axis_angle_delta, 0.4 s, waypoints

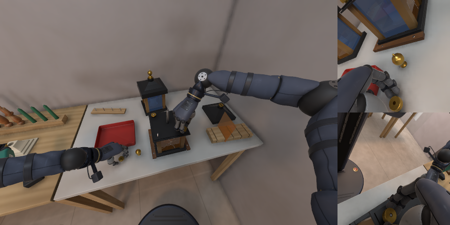R 446 -67 181, 1 1 -100, -70 72 -1, 18, tips 14 30 124, 24 64 125, 6 61 125, -10 43 56, -22 42 51. L 375 243 16, 5 -2 -100, -78 63 -5, 33, tips 15 -23 125, 24 -71 125, 6 -71 125, -10 -40 66, -21 -39 59. Base. Head 0 45. Camera 131 1 589, 71 0 -70, 0 -100 0

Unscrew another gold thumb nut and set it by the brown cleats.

right position: -0.3 -0.1 -0.1; rotation: -0.01 0.01 1.00 49.4; gripper: 0.3; thumb: 0.3 0.7 -0.2; index: -0.1 -0.6 -0.2; middle: 0.0 -0.2 -0.1; ring: 0.0 0.0 0.0; little: 0.1 0.0 0.1
left position: 0.0 0.1 -0.3; rotation: -0.59 -0.07 0.80 0.3; gripper: 3.4; thumb: 0.0 0.1 0.0; index: 0.0 0.0 0.0; middle: 0.0 0.0 0.0; little: -0.1 0.0 0.0
base: 0.0 0.0 0.0
